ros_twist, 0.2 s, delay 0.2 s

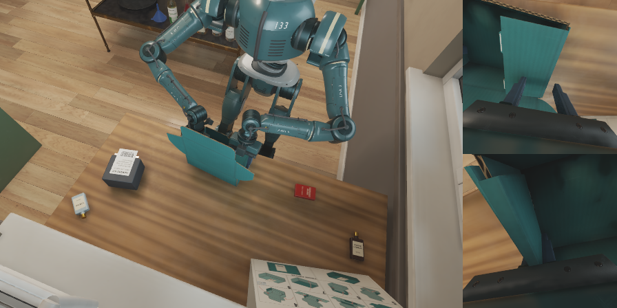R 469 -113 759, 27 0 -96, 0 100 0, 9. L 460 103 846, 26 1 -97, 0 100 1, 54. Base. Camera 919 253 1722, -47 -19 -86, -45 89 4

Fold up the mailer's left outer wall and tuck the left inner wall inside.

right_twist: {linear: {x: 0.000, y: 0.000, z: 0.000}, angular: {x: 0.00, y: 0.00, z: 0.00}}
right_gripper: {position: 0.004}
left_twist: {linear: {x: 0.017, y: 0.007, z: -0.132}, angular: {x: -0.01, y: -0.01, z: 0.03}}
left_gripper: {position: 0.060}
cmd_vel: {linear: {x: 0.000, y: 0.000}, angular: {z: 0.00}}
